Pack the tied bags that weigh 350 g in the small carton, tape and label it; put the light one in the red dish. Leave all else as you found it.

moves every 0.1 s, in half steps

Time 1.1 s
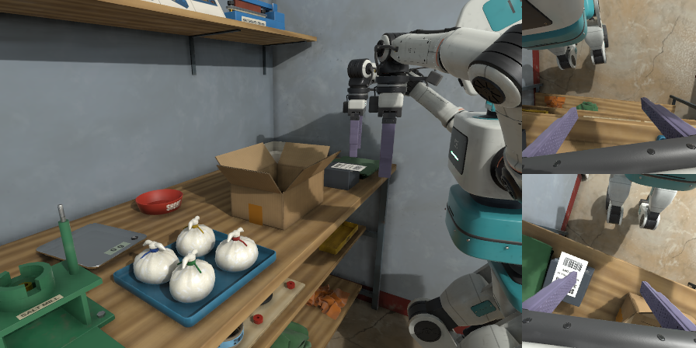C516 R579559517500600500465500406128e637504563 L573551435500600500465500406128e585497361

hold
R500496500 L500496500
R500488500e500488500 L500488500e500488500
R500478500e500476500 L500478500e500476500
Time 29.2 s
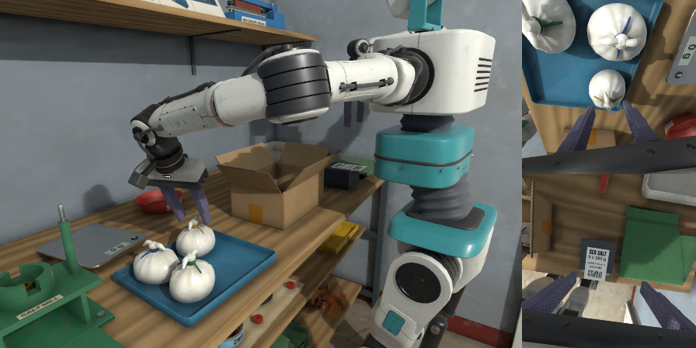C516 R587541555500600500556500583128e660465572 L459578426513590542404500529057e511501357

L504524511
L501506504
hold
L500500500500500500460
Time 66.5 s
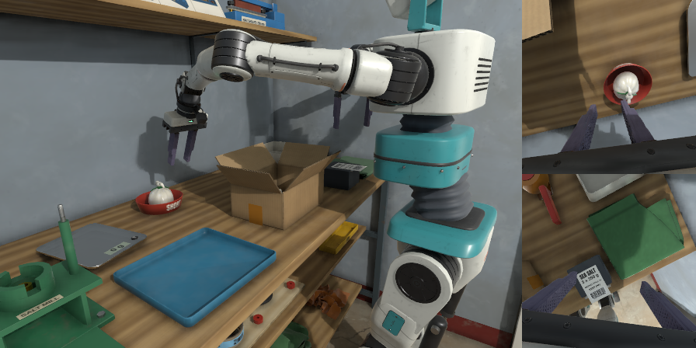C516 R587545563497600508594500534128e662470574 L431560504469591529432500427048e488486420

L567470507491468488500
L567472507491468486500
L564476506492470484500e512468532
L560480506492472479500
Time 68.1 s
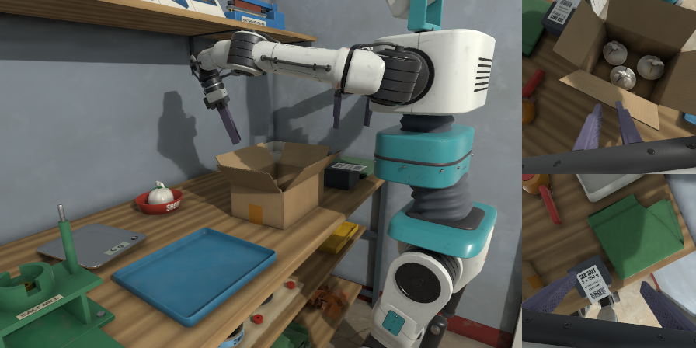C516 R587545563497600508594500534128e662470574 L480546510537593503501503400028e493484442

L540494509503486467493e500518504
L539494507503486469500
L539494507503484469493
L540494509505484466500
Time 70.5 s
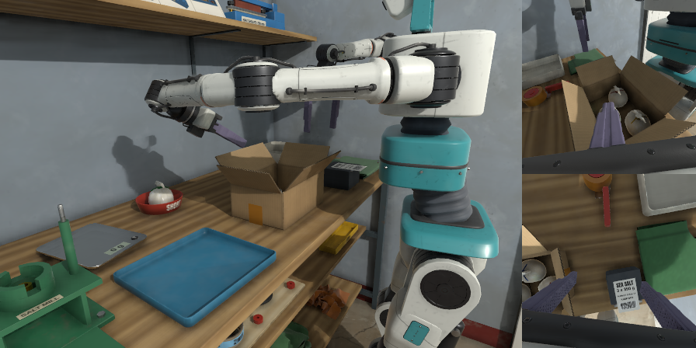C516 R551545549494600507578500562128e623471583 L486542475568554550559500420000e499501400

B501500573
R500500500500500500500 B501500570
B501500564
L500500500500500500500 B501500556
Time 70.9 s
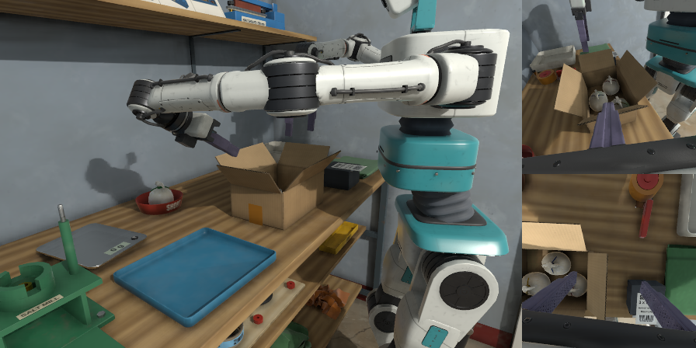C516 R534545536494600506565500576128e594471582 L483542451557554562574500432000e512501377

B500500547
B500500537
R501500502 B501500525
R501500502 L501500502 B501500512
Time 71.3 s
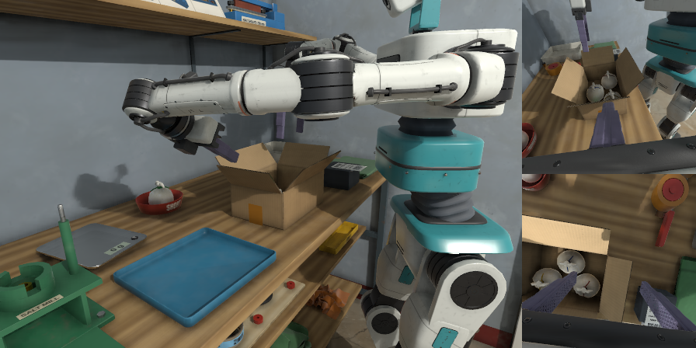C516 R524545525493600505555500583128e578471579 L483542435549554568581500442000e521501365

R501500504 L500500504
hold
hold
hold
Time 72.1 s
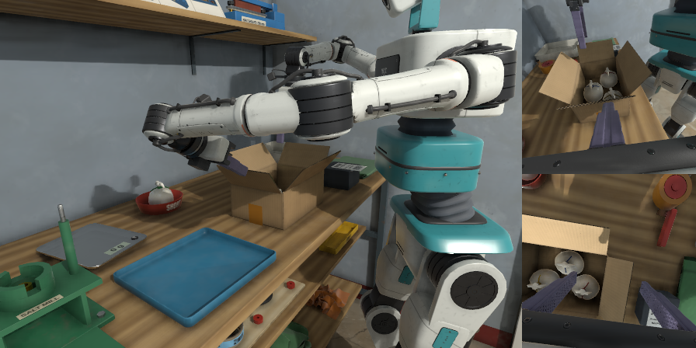C516 R524551526493600505556500583128e578473579 L489555445550554567580500440000e522508366

R493560486e469526497 L535526553
R477528466 L536504553
R469508456 L542508557
R466500453 L546520560
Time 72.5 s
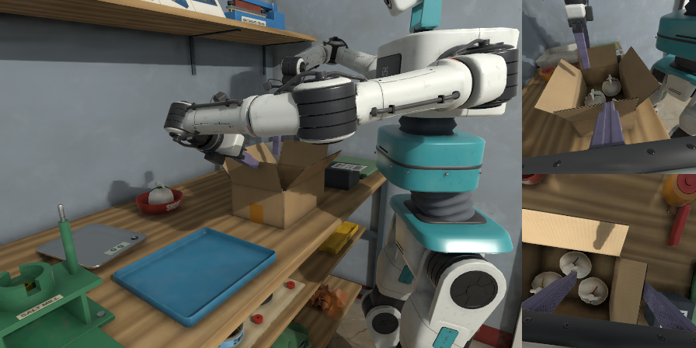C516 R520556519493600506557499582128e568474575 L496551456549552569581502441000e522509365

R464500454 L546532560
R463500452 L542526557e496506512
R468500454 L532506548e497498510
R471502457 L530514542e498504511
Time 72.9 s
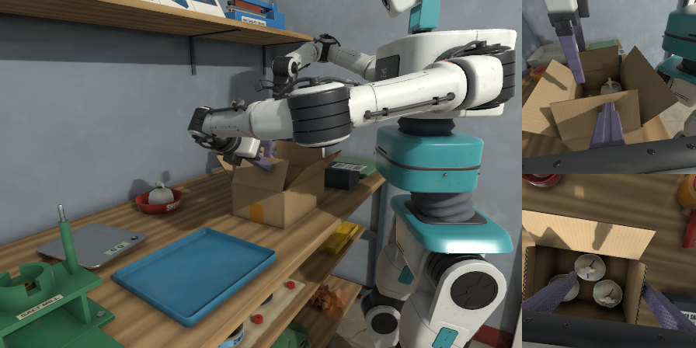C516 R513557509493600506557499582128e558472567 L504558468550555567581500441000e521511367

R471504457 L526528535e499512513
R471508457 L521536528e497516516
R474516463 L516544522
R476526468 L511546513
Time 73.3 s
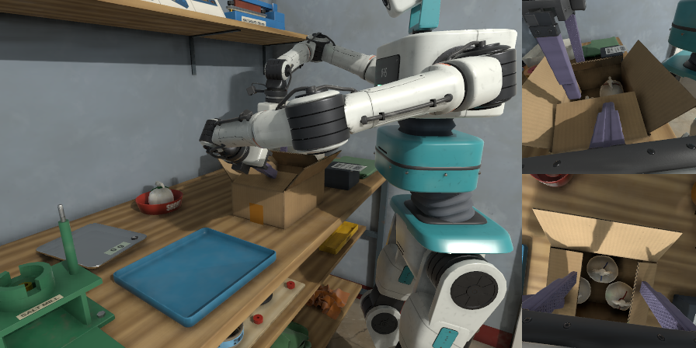C516 R507559500493600506556499583128e550472559 L508565473550555567581500441000e521514370

R480534473 L505530507
R484540478 L501514502
R491544488
R496544495 L494502489
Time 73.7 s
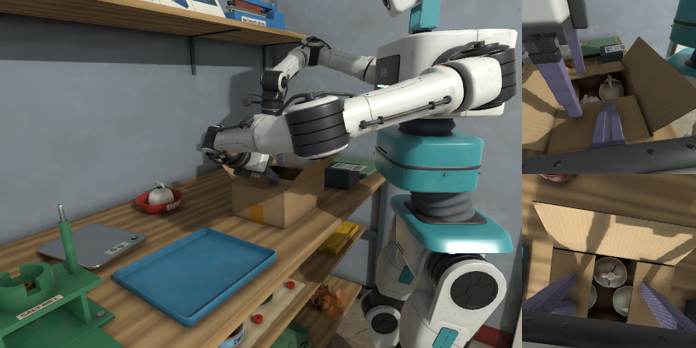C516 R504568496493600505556499583128e545475554 L509568474550554568580500441000e521516371

R500528500 L480490458
L465476423
R501504504 L464466407
L481468407e520480444
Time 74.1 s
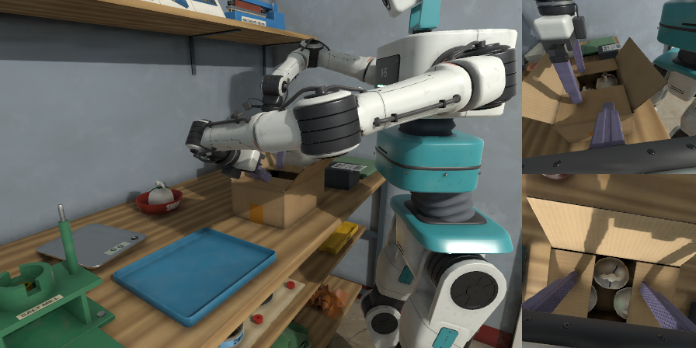C516 R504570496493600505556500583128e544477554 L502562457549555568581500441000e523514363

L523476419e531478427
L564484432e545482413
L581488436e557490411
L584488444e558490421
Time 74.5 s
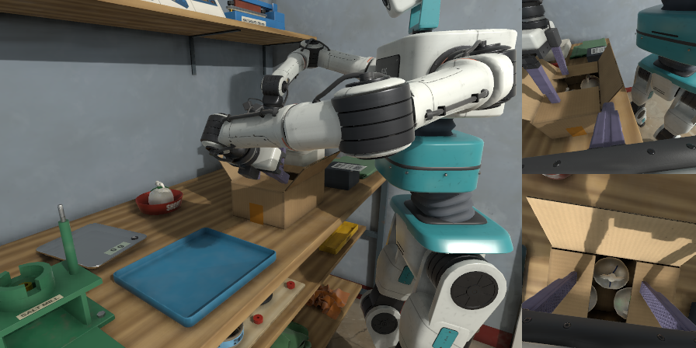C516 R504570496492600504556501583128e544477554 L516558442549555568581500441000e533510345

L582490474e546490445
L574492511e526494471
L548494549e494502507
R501506504 L515492571e465502538
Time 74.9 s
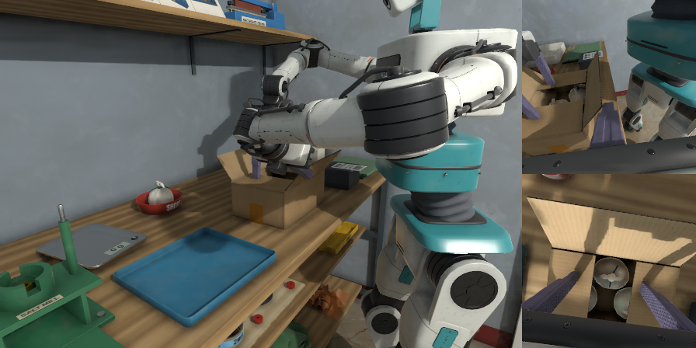C516 R504570496492600505556501583128e544477554 L530557447550555567581500441000e539509339

L476486568
L445484554
L433496548
L431514549
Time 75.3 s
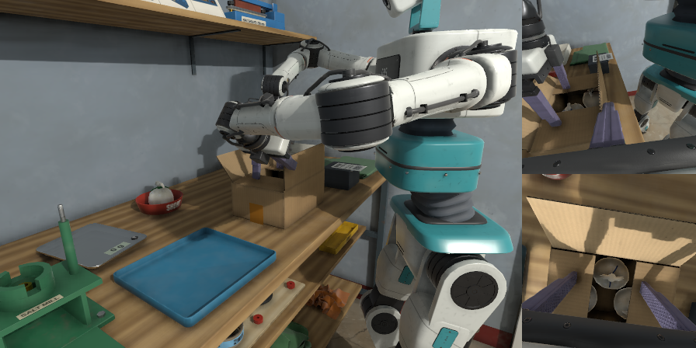C516 R504570496492600505556501583128e544477554 L519554459550554567580500440000e529509351

L439536542
L449554536
L464562524e487526541
L478558515e493522528
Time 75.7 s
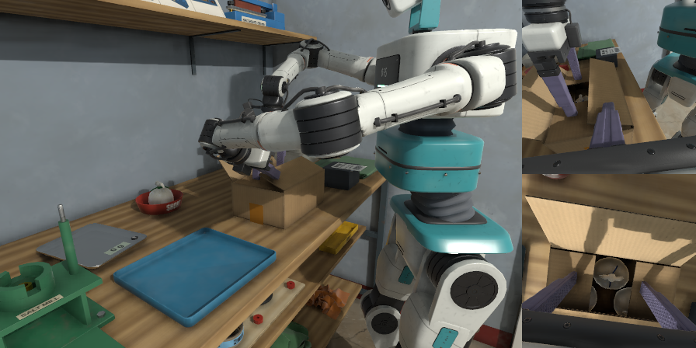C516 R504570496493600505556500583128e544477554 L509564465551554567580500440000e523514363

L489538506e497512514
L494518502
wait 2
L499508498
L499508498
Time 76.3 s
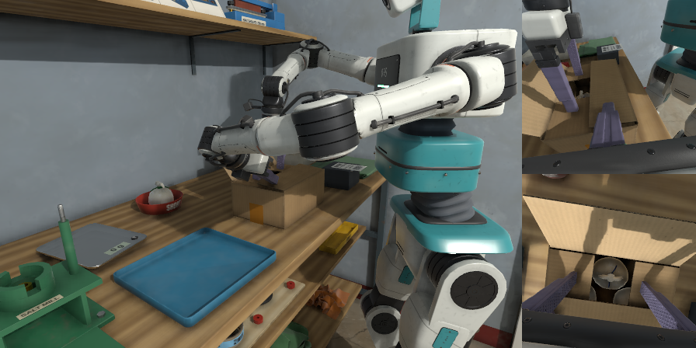C516 R504570497493600505557500583128e544477554 L508566466550554568580500440000e523515365

R499478503
R498436507e519466506
R496410512
R491406516
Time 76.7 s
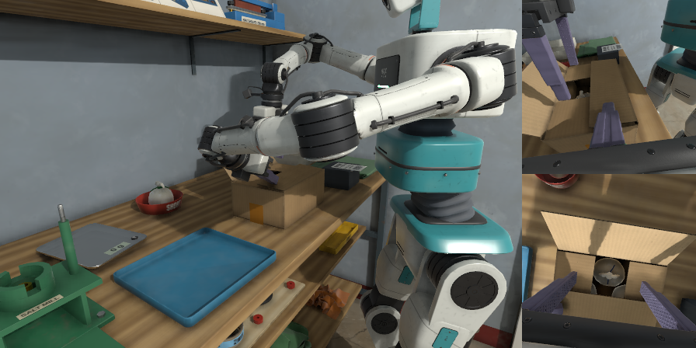C516 R504558498492600505556500583128e548471556 L508567466550554568580500441000e523516365

R472426529
R448458549
R430482560
R425494564
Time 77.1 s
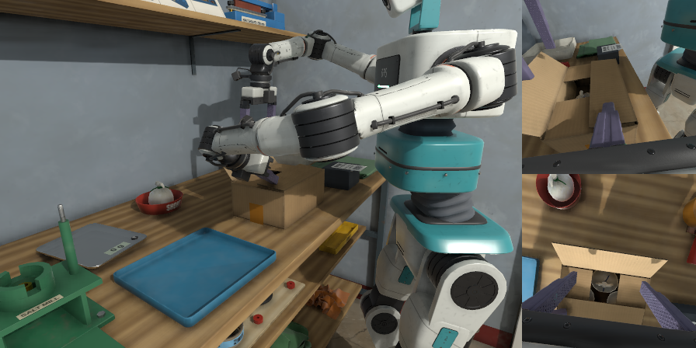C516 R494547508493600505556500583128e550470558 L508567466550554568580500441000e523516365

R427500563
R428506565
R450528548
R489560521e496518506
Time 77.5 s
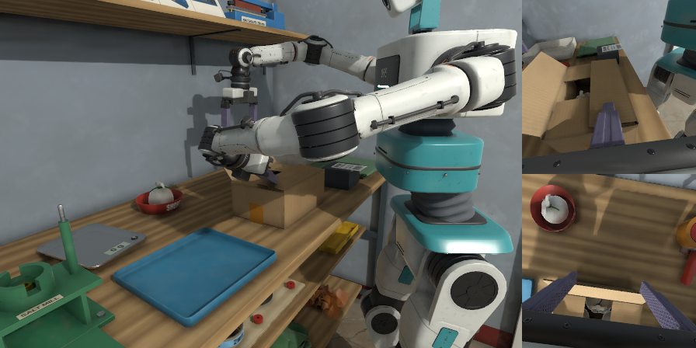C516 R480548520493600504557500582128e547475557 L508567466550554568580500441000e523516365

R526558495
R552522472
R563496462
R573500456
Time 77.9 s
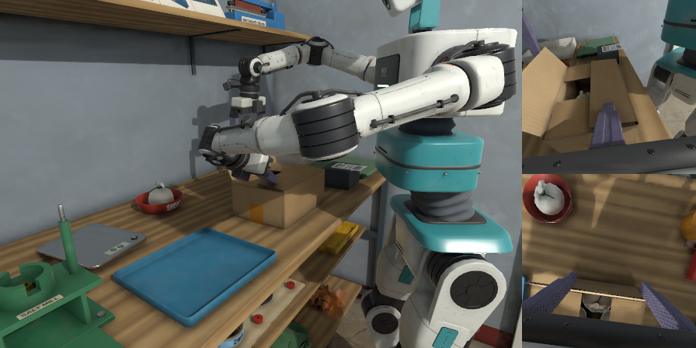C516 R486555518492600505557501582128e550474561 L508567466550554568580500441000e523515365

R572512459
R566522459
R556534462
R550546467
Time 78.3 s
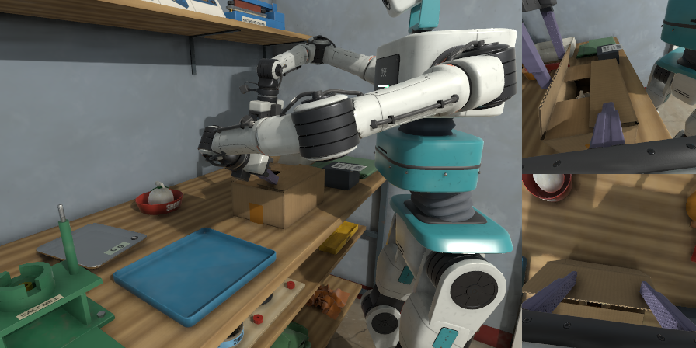C516 R502559508491599505557501583128e552474562 L508567466550554568580500441000e523515365

R539554473 L498504501502500499511
R527556481e486514492 L493500509505498496500
R519542489 L485498512512498491535
R511522494 L477498508519498487500e506546521
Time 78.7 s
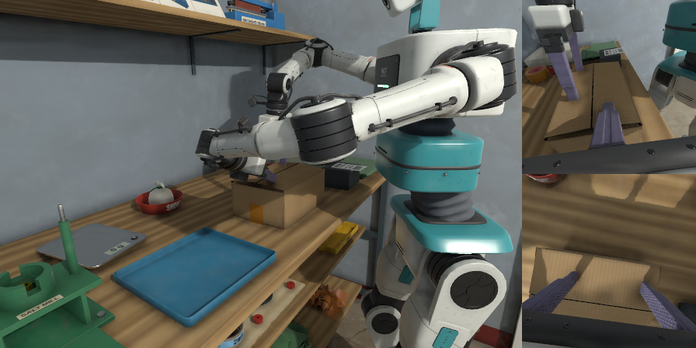C516 R508569504492599506556500583128e550476561 L507566468551549571581500441003e523518367

R505508496 L472502504522496484540e510558526
L471504502524496483535e509556535
L469504503524498483540e509550548
L468504501522498485524e506544557
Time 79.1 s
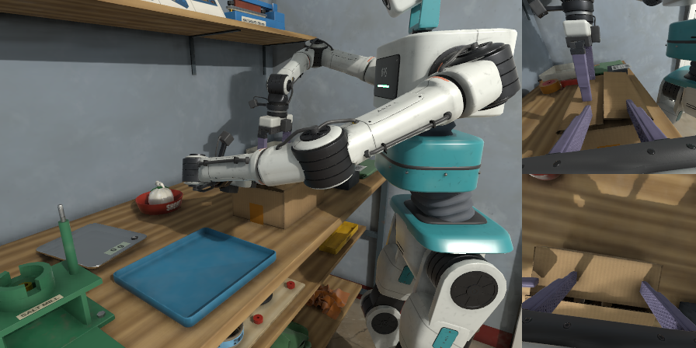C516 R508569504492600505556500583128e550476561 L500565469555528579582500443081e524530375

L477510500517498489500e505532549
L489518500509498495500e505520530
L497520499e504512511
Le503506501
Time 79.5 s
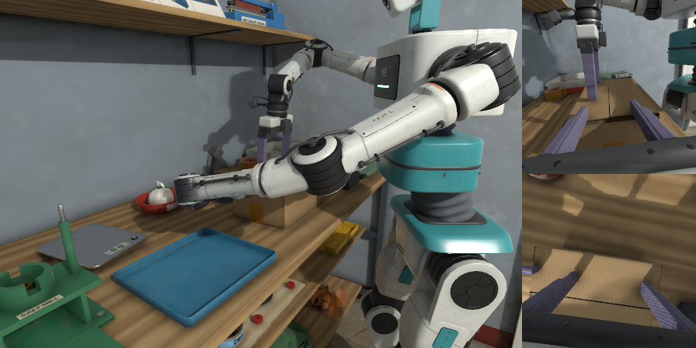C516 R508569504492600505556500583128e550476561 L497567469556518581583500444084e525534383

hold
R500504500
L499510498
R499492515500500500500
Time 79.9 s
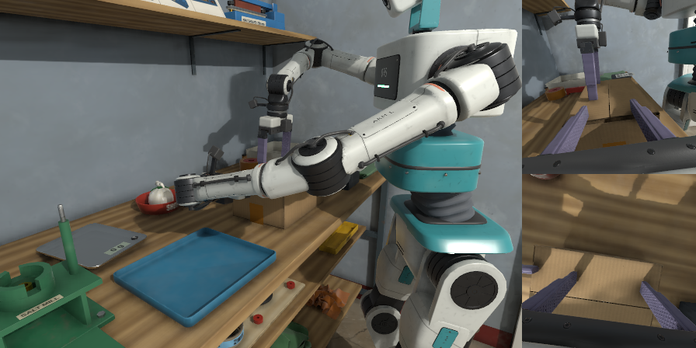C516 R508569504492600505556500583128e550476561 L497567469555518581583500444084e525535383

R501472544501502504500
R499466573505504507500
R497482595507504508500
R496496606508504510500e564508551
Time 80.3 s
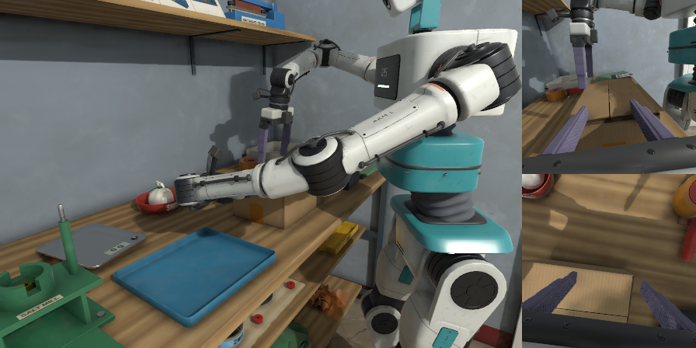C516 R508564522487599509558500581128e560476570 L497566469555517581583501444084e525535383

R497502608508504510500e569524555
R497504608508504510482e568540552
R499510607508506510500e567542543
R499514607510506509460e567540537
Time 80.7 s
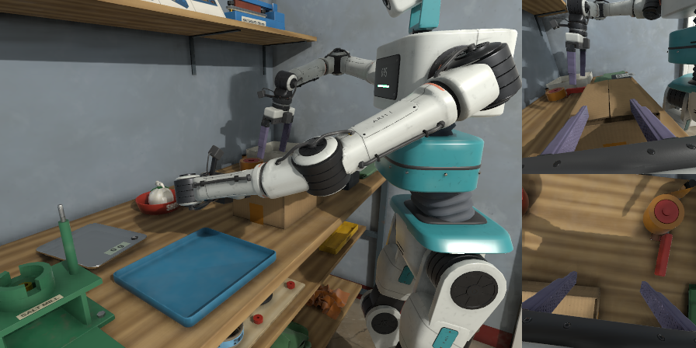C516 R508565545480597515561501579128e576483582 L497566469555517581583501444084e525535383

R499518607510504509460
R498522605510504509460
R498524605510504509461
R498528605508506510500
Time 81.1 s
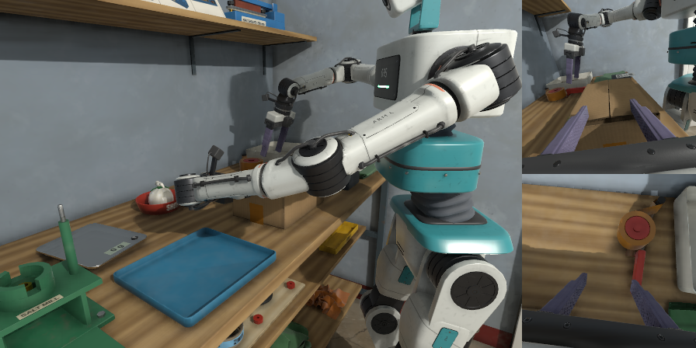C516 R508570569474594521563500577088e589492588 L497566469555517581583501444084e525535383

R499530603508506510500
R497530603510504509500
R497530603510504509500
R499522579507504508500
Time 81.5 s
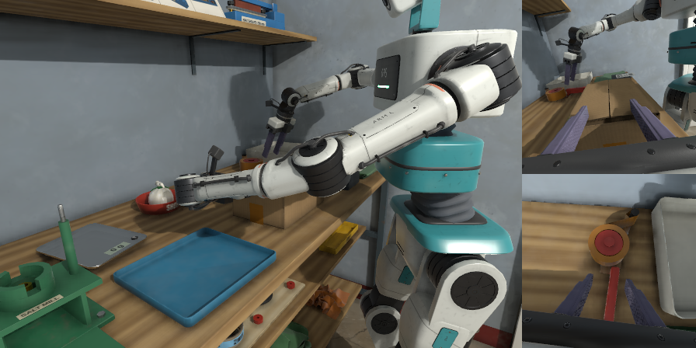C516 R507576589469591527566500575064e599498589 L497566469555517581583501444084e525535383

R500510536
hold
R497500499
hold
hold
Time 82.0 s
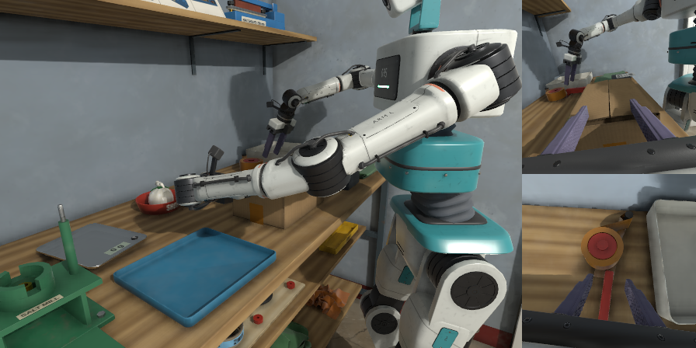C516 R508577594467590529566500575064e601498590 L497566469555517581583501444084e525535383

R495526504510502511500
R493550509518504521500
R493558509521502522500
R491554505518502521500
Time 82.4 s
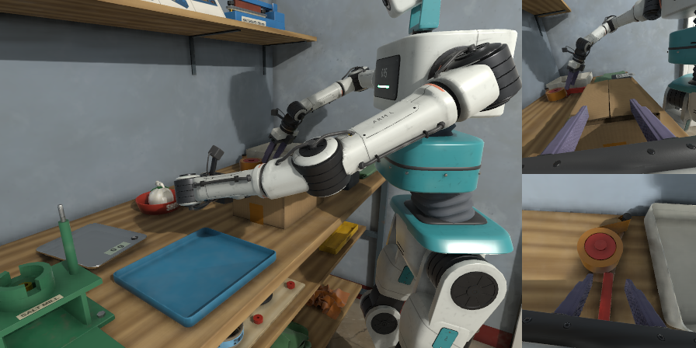C516 R507584595459583538568500573064e600500590 L497566469555517581583501444084e525535383

R494550502515500518500e482518498 Le502502499
R496544501514500516500e484520497
R499526503510500509500
hold
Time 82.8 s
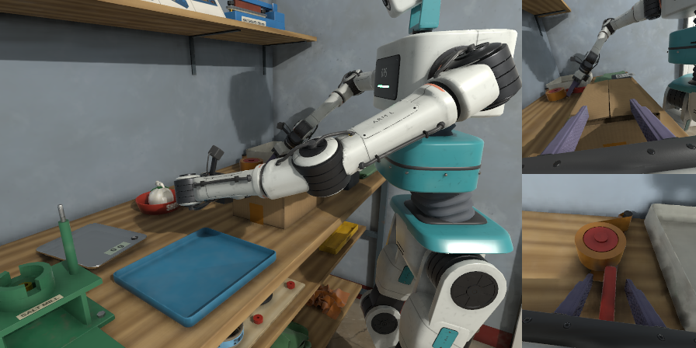C516 R506595596449572547568500573064e596503589 L497566469555517581583501444084e525535383

hold
R500500500500500500460
R500502500500500500460
R500502500500500500460
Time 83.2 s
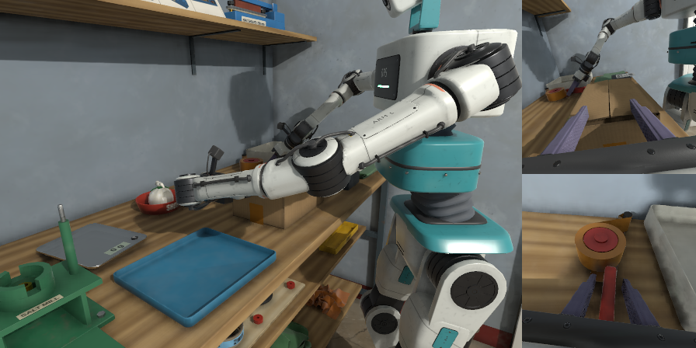C516 R506595596449572548568500573042e596503589 L497566469555517581583501444084e525535383

R498502501500500500460
R498500501500500500469
hold
hold
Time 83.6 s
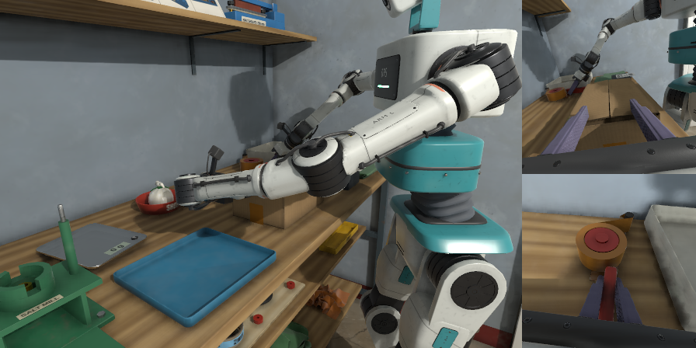C516 R506595596449572548568500573022e596503589 L497566469555517581583501444084e525535383

hold
hold
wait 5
R498486501
R498468501
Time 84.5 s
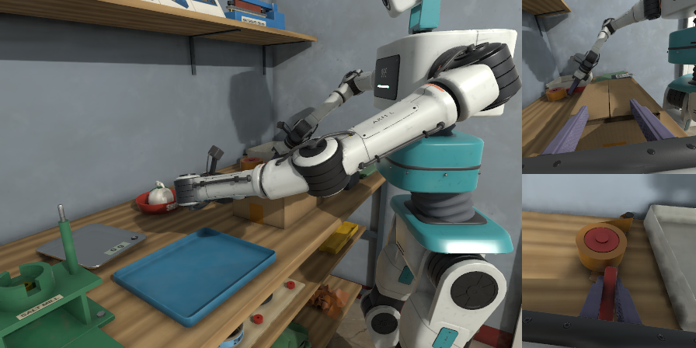C516 R506594596450572547568499573022e597503589 L497566469555517581583501444084e525535383

R493432494498500501500
R492404484
R491404463496496501500
R494418444493494498500
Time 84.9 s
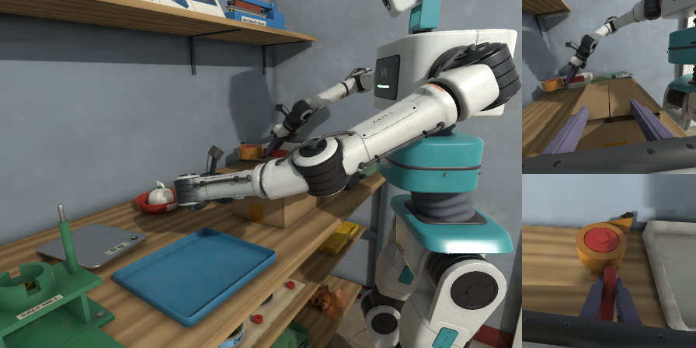C516 R505575590451576543567501574022e603501590 L497566469555517581583501444084e525535383

R498430426489494493500
R504438413486492490500
R509442407481490490500
R512442406477488489500
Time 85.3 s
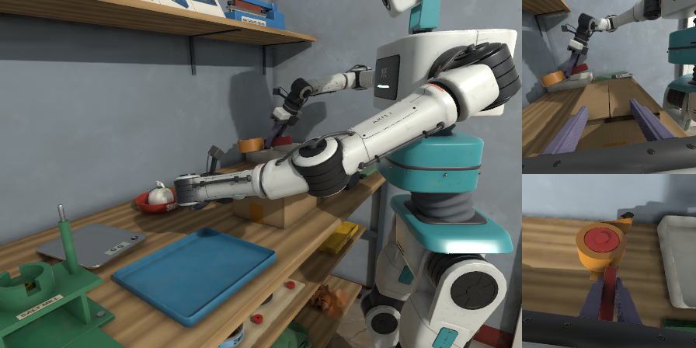C516 R507562571456585529562505578022e601499590 L497566469555517581583501444084e525535383

R513440408477488489500
R514438410476490487500
R515438413476490486500e475472496
R516438415474488486500
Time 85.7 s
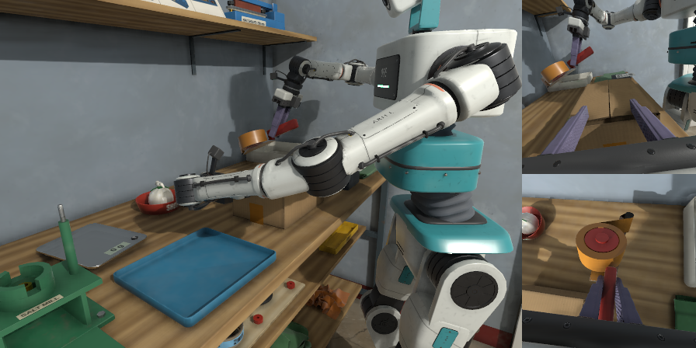C516 R511550554465593511557512581022e596495589 L497566469555517581583501444084e525535383

R515436413474488486500
R515436413473488484500
R513440420471486485500
R510446428471486485500
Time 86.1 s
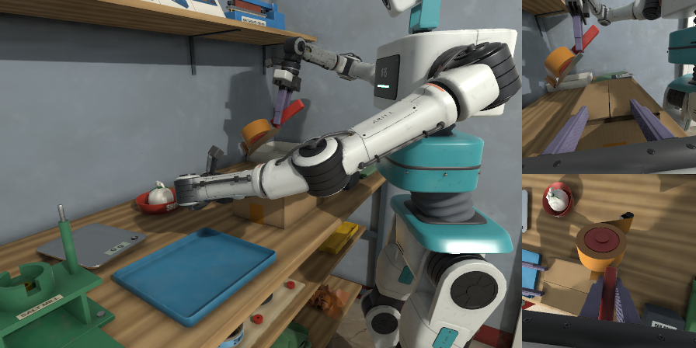C516 R515535533480597484550524583022e588489587 L497566469555517581583501444084e525535383

R507452433470488483500
R506454436470488483500
R506456440471488485500e472480487
R505460443473488484500
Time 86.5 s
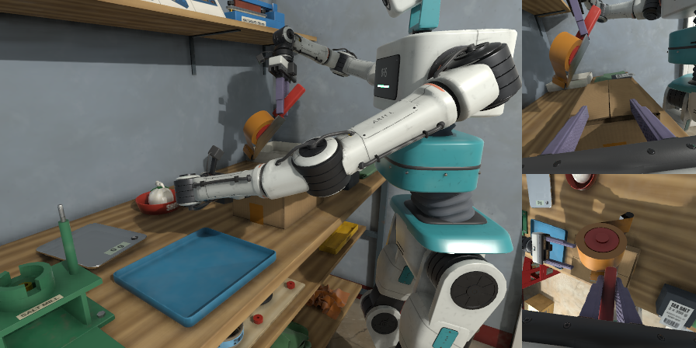C516 R517525519497592461546536581022e581485584 L497566469555517581583501444084e525535383

R502464442473490484500
R502466442471490485500
R499472445471488485500
R496480448471488485500
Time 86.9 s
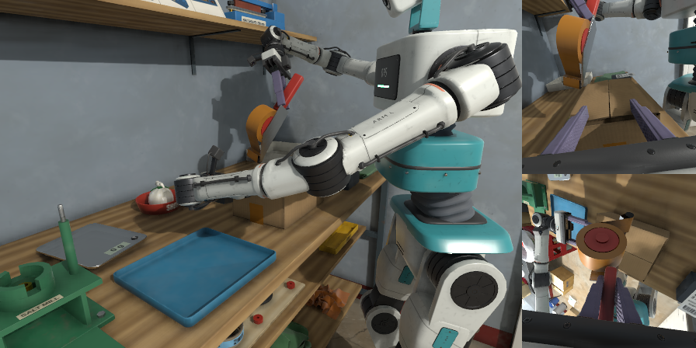C516 R518519508511583445545545577022e573484581 L497566469555517581583501444084e525535383

R493484451470488483500
R491488452470488483500
R488492451472488483500
R484494451473488484500
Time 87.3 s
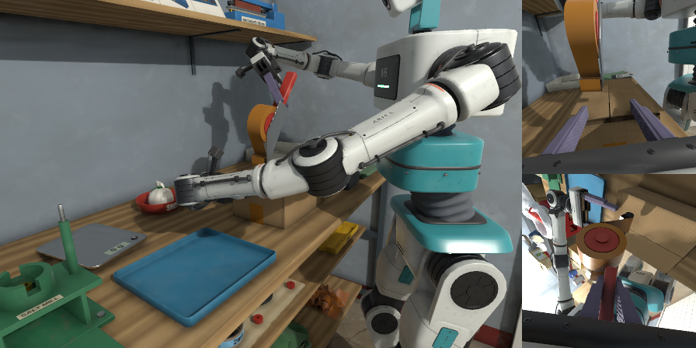C516 R516517497529566431545555571022e563487576 L497566469555517581583501444084e525535383

R473496439483492487500
R462498426494496489500
R454498417501498491500e430486432
R455498418506500493500
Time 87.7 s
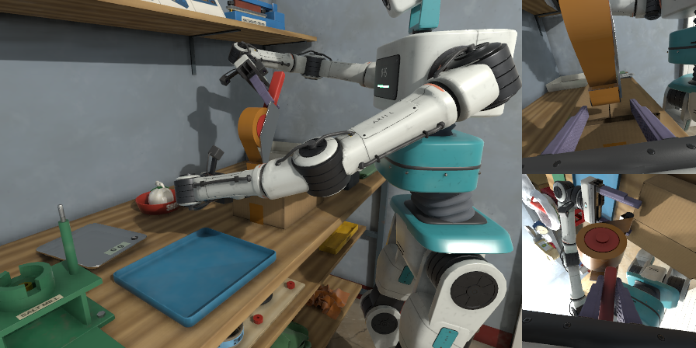C516 R507517479539558429547554570022e549488564 L497566469555517581583501444084e525535383

R471498449
hold
R497498503498502501500
hold
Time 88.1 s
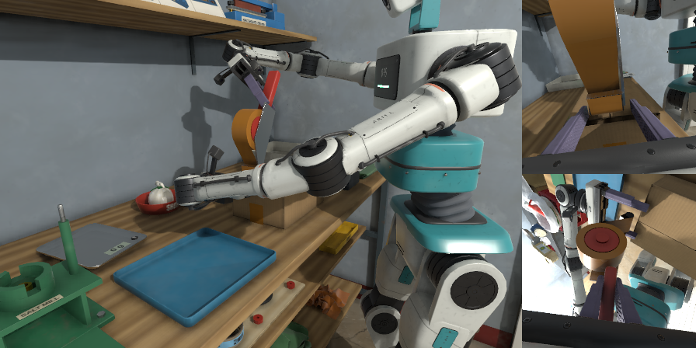C516 R505517475539559430548552571022e544486558 L497566469555517581583501444084e525535383

hold
R484522478510500492500
R470544458522500484500 L499510498
R468554452524500483500
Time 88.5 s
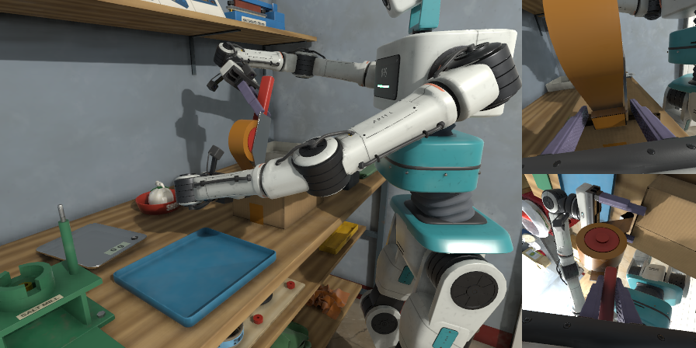C516 R502521470543563435551542575022e538486549 L497566469555517581583501444084e525535383

R474554463520500486500
R482556475517500489500
R487554481514500491500
R494532496511500494500
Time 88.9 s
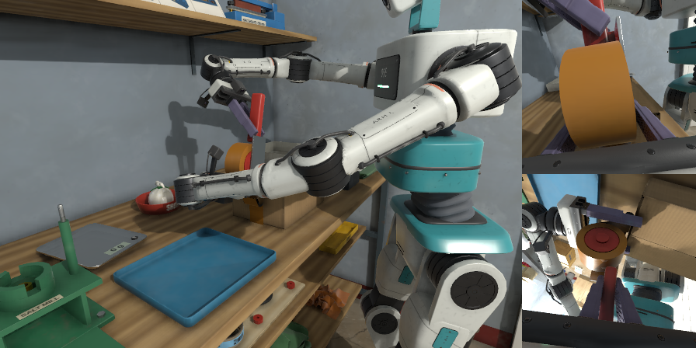C516 R497535463551567446554524580022e531490533 L497566469555517581583501444084e525535383

R503510508509500495500
R504498511
hold
R505500509
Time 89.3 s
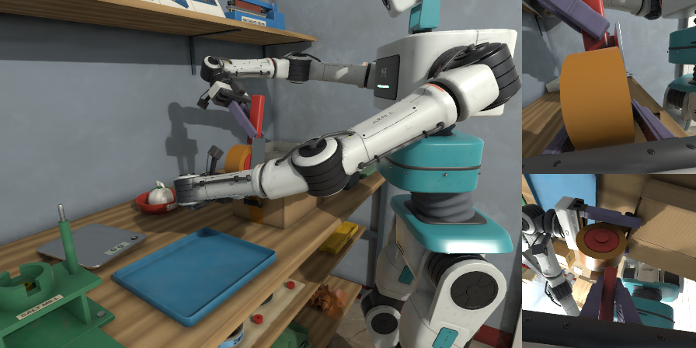C516 R497535464550567446555524580022e531490533 L497566469555517581583501444084e525535383

hold
hold
R507486512503500497500
R511472517500500500500
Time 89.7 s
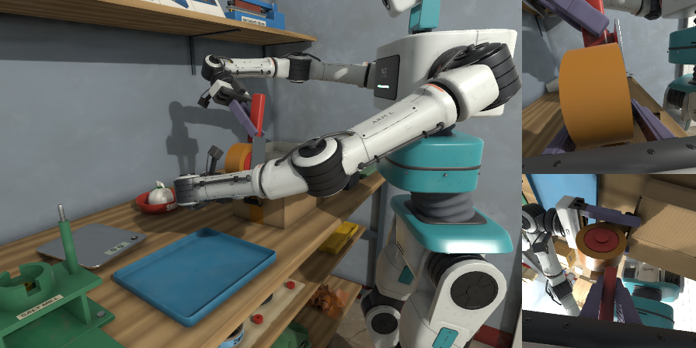C516 R498533464549567444555526580022e532489534 L497566469555517581583501444084e525535383

R513464519498498501500
R513466519498498501500
R513468519498498501500
R513468519498500501500
